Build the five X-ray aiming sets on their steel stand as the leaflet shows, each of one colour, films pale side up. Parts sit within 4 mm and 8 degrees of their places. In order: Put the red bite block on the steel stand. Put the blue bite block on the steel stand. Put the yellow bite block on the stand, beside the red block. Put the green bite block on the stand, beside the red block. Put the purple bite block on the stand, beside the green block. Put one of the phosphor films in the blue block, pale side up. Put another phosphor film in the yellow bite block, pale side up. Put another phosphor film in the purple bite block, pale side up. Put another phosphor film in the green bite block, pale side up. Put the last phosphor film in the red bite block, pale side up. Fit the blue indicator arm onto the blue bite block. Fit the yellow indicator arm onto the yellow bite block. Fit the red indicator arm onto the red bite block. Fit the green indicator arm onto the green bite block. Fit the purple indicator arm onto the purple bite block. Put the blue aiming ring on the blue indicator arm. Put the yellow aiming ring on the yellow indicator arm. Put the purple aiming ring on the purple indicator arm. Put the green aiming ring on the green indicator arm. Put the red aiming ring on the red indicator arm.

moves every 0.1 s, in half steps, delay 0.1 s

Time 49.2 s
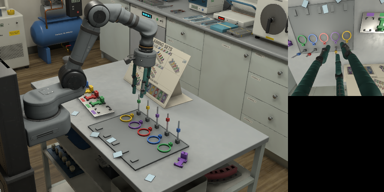C528 R502693625490599493404492527042e455600615

R585498385503486494500
R587500385503486494500
R585504385503484494500e557520441
R585508385503484494500
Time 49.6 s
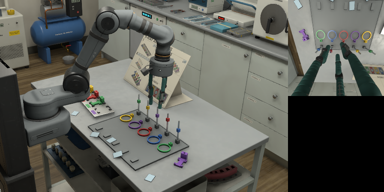C528 R523693597494600495401495515042e470604598

R585514387503486492500
R584524389505486493500
R579544396505488495500
R571566409505488495500
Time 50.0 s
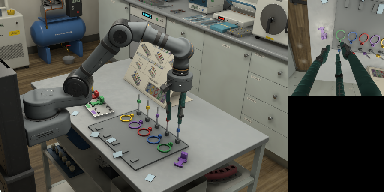C528 R539697575498600498400498505042e481610586

R548590444503492494500
R521602479
R506586501
R501560506
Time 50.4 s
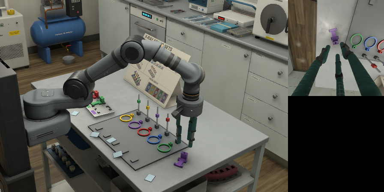C528 R547717564499600500400499500042e493621575

R499530504
R500508502
hold
hold
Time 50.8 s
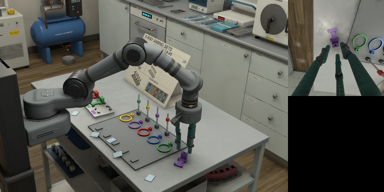C528 R547722565500600500400500501042e495624575

hold
hold
R502508500500498500500
R506518503500496500500
R506526503
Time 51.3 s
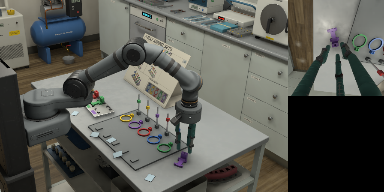C528 R547723565500600500400500500042e495624575

R502528502
R498522500
R498516500
R500510500
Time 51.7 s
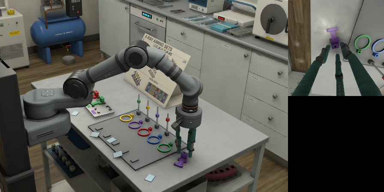C528 R548729565500600500400500499042e497627575

hold
hold
R500500500500500500486
hold
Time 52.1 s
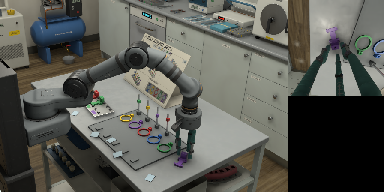C528 R548730565500600500400500499042e497627575

hold
hold
hold
hold
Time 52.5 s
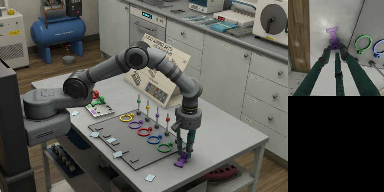C528 R548730565500600500400500499031e497627575

R500500500500500500496
hold
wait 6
R500472500500500500490
R500438500
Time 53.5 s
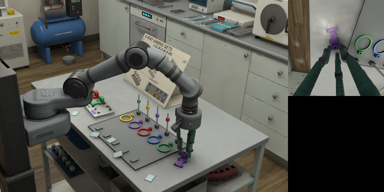C528 R548730565500600500400500499031e497627575

R498402500
R493384505502502500500
R469388532502506502500
R443412563501510506500
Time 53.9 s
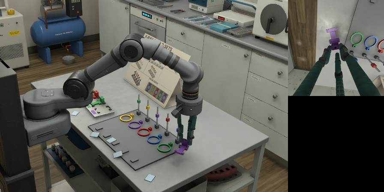C528 R547707566501600500400501500030e489615577

R421444590499514508500
R409474600499518508500e433458573
R404494604501518508500
R404504606501518510500
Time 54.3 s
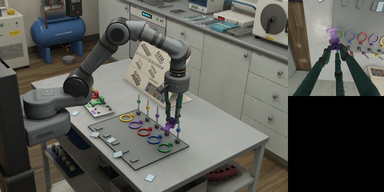C528 R532697582499600500400498510030e477607588

R404512604501518510500
R404516606501518508500
R404518608503518507500
R404518606503516507500
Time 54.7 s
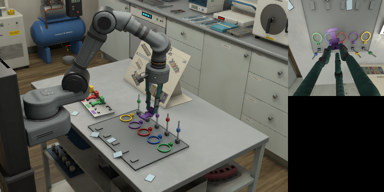C528 R509699608493600502403493525030e459600604

R407520602503516507500
R407522602503516507500
R406524604503516507500
R406528604503516507500
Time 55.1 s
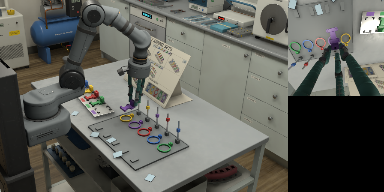C528 R491703628490599504407489535030e450598613

R409530600503516507500
R411536599503516507500
R421546584503512505500
R436554566504510503500
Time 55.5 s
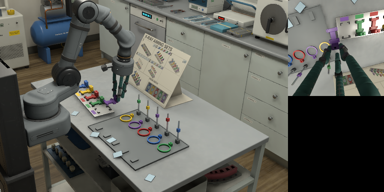C528 R468712652486599506413485547030e441600627

R462554539
R484546516
R498526502
hold
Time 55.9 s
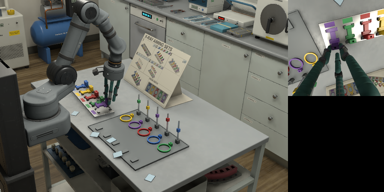C528 R461722660485599508415483550030e442602633

hold
R500500500
hold
R502506500
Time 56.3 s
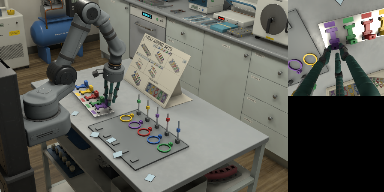C528 R461723659485599508415483550030e443603633

R502508500500498500500
R502510500
R502510500
R503506496
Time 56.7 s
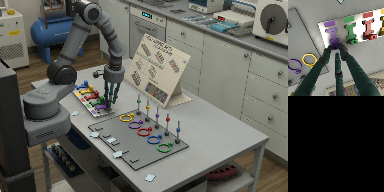C528 R461725660485599508414483549030e445604635

R503502492
R503502496494500497500
R502504500489502494500
R504504503493502493500
